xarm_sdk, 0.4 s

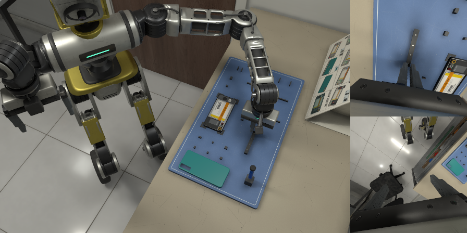R 359 -183 381, 0 0 -100, 0 100 0, 110. L 449 418 42, 0 0 -100, -77 -64 0, 8. Base. Camera 910 -45 1059, -52 19 -83, 40 92 -4
right.set_servo_cartesian([358.9, -183.3, 381.4, -179.9, 0.1, -180.0])
right.set_gripper_position(850)
left.set_servo_cartesian([449.5, 418.3, 41.9, 179.7, 0.1, -50.2])
left.set_gripper_position(62)
base.move(0.0, 0.0, 0.0)

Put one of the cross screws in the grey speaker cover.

right.set_servo_cartesian([358.9, -183.3, 381.3, -179.9, 0.1, -180.0])
left.set_servo_cartesian([450.9, 419.8, 39.6, 179.9, 0.1, -50.2])
left.set_gripper_position(70)
base.move(-0.1, 0.0, 0.0)
